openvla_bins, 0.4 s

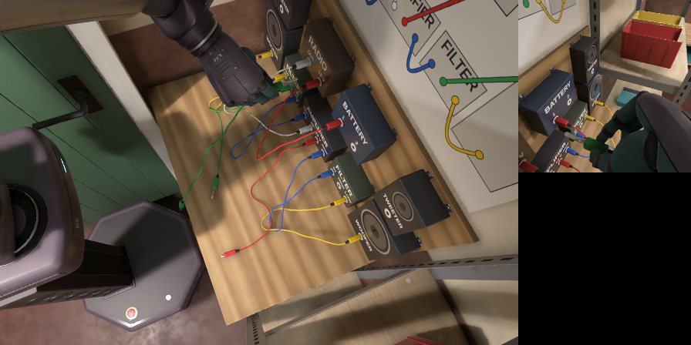R 19 -150 572, 46 2 89, 44 86 -25, 2, tips 17 35 124, 16 58 126, 7 45 63, -10 43 56, -22 42 51. Base. Camera 892, 4 -30 -95

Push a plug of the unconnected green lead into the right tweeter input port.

162 168 119 128 129 128 0 128 128 128 128 128 128 128 128 128 128 128 128 128 128 128 128 128 128
